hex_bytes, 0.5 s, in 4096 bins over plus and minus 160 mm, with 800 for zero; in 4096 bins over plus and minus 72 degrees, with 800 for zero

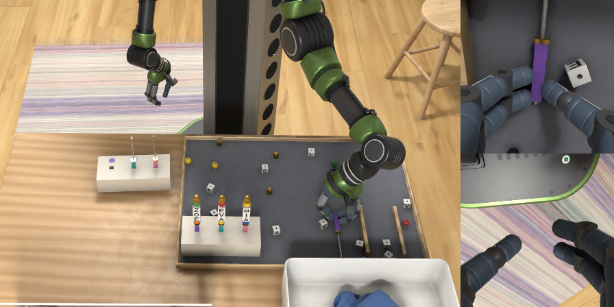R -207 1554 1721, -1 100 0, -62 0 -78, 27, tips 0 -23 145, 12 22 147, -12 22 147. L 282 1257 979, 0 100 0, -100 0 0, 6, tips 0 12 145, 12 -11 147, -12 -11 147. Base. Camera 2102, 2 73 68, 100 -2 0

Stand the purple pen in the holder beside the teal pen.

800800800800800800C8B8008008008008008008008008007E47B47FD8018026EBFFF800800800800800800800800800800800800
